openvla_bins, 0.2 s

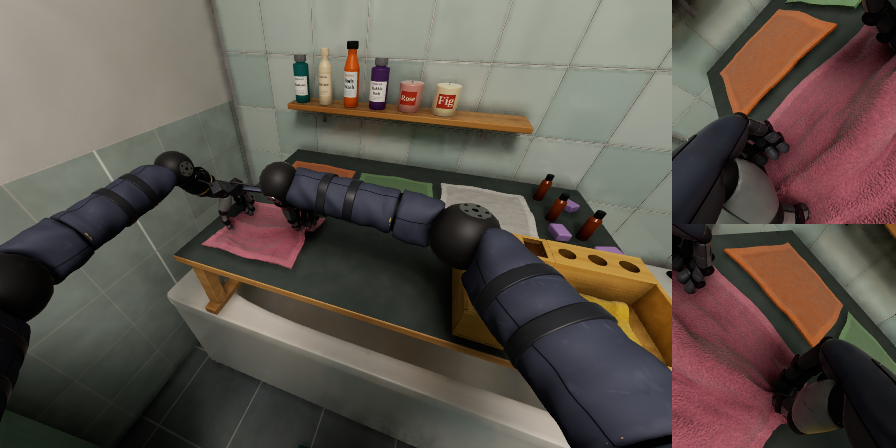R -99 7 661, 1 77 64, 12 -64 76, 0, tips 16 46 121, 20 62 126, 5 59 125, -12 54 122, -28 55 109. L -274 -17 725, 0 77 64, -52 54 -66, 58, tips 15 -10 125, 21 -83 125, 4 -83 125, -13 -83 122, -28 -85 109. Base. Head -3 39. Camera 464, 0 -78 -63

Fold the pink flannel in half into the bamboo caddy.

128 128 128 128 128 128 0 128 128 128 128 128 128 128 128 128 128 128 128 128 128 128 128 130 130 128 128 128 152 128 128 128 128 128 128 128 128 128 128 128 128 128 128 128 128 128 128 128 128
